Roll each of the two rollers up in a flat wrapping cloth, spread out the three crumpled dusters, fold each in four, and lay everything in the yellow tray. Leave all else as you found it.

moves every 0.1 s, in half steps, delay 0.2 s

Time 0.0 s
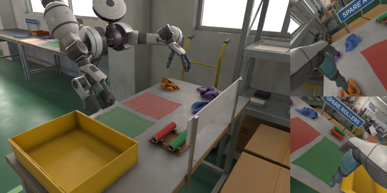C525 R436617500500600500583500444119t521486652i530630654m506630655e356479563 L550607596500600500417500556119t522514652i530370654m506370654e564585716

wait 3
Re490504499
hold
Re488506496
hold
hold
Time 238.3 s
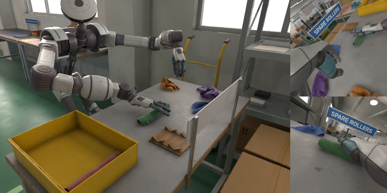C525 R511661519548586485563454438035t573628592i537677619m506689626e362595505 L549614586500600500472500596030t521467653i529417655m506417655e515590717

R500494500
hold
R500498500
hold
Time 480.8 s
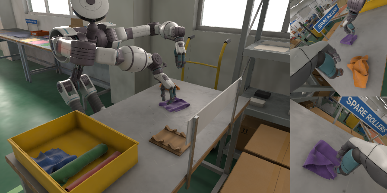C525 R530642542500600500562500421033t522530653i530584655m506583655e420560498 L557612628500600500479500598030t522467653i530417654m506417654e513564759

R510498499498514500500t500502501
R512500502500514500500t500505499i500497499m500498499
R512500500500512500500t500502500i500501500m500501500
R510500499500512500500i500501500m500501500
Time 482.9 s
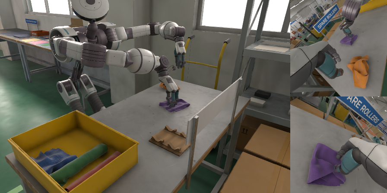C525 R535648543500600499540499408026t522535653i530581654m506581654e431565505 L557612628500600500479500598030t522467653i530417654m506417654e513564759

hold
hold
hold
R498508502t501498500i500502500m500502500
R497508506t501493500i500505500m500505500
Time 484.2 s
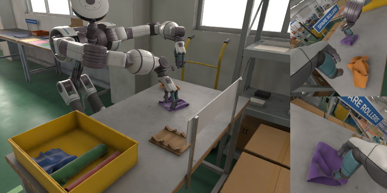C525 R534650545500600499540499408077t522507652i530603654m506605654e431566506 L557612628500600500479500598030t522467653i530417654m506417654e513564759

R497506508498500500500t500484498i501516499m500510500e505494505
R497504508t500491499i501511499m500509500
R497504508t499506502i501506499
R497504506500500500500t499515503i500494501m500498500
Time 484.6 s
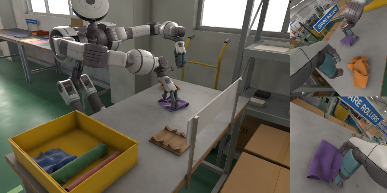C525 R534650547501600498540498408117t522484650i530624654m506619654e432565506 L557612628500600500479500598030t522467653i530417654m506417654e513564759

R497502506t500524505i500485503m500491501
R497502508t500529503i499479503m500487500
R497504510t501525501i499481502m500490500
R497506508500500500500t500513500i500490500
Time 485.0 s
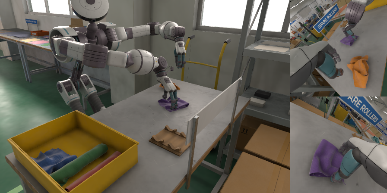C525 R533650548501600498540497408095t522501654i530618655m506616654e432566507 L557612628500600500479500598030t522467653i530417654m506417654e513564759

R497508506t500503499m500497500
R497508506t500499499i500498499m500496500
R497508506t500498499m500495500
R497508508t500498499i500497499m500494500
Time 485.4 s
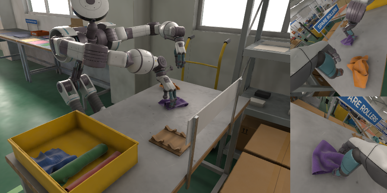C525 R533650549501600498540498408068t521517654i530604656m506608654e433566507 L557612628500600500479500598030t522467653i530417654m506417654e513564759

R495506509t500498499i500496499m500494500
R495506509
R497506506t500499500i500498500m500496500
hold
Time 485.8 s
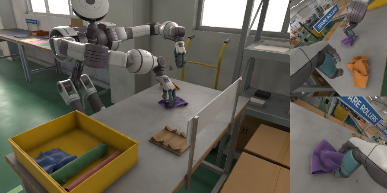C525 R532650551501600498540497408064t522517653i529601654m506601654e433566507 L557612628500600500479500598030t522467653i530417654m506417654e513564759

hold
Ri501499500
hold
R500506498t500494501i500504501m500505501
R503506496t500485501i500514501m500515501
R503506494t500479500i500520500m500522500
R503506494t500482499i500518499m499519499
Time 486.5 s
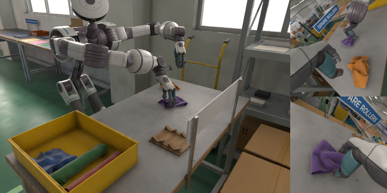C525 R532650551501600497540497408063t522516653i530600655m506599654e433566507 L557612628500600500479500598030t522467653i530417654m506417654e513564759

R501506494t500488498i500512498m499513499
R501504494502500502500t500496500i500507499m499507500
R501502492t500500501
R503502492t500502500i501501500m500501500
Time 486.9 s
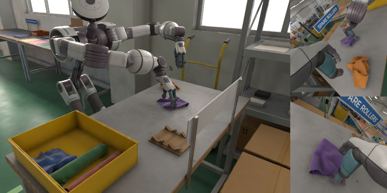C525 R532650550501600497540497408105t521496653i529621655m506621654e433566507 L557612628500600500479500598030t522467653i530417654m506417654e513564759

R503502494502500500500t500502500m500499500
R503502494i501499500m500498500
R503502494504500501500t500504501i500494502m500498501
R503502494t500510502i500490502m500495501
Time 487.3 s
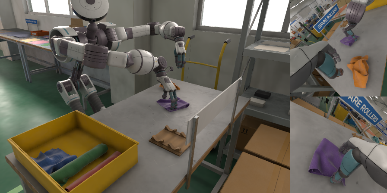C525 R533650549500600498540498408110t521495653i530625654m506626654e433566507 L557612628500600500479500598030t522467653i530417654m506417654e513564759

R503502492t500512502i500490502m500495501
R503502494t500508501
R503504494t500503500i500496500e500496500
R503504494t500498499i500499500
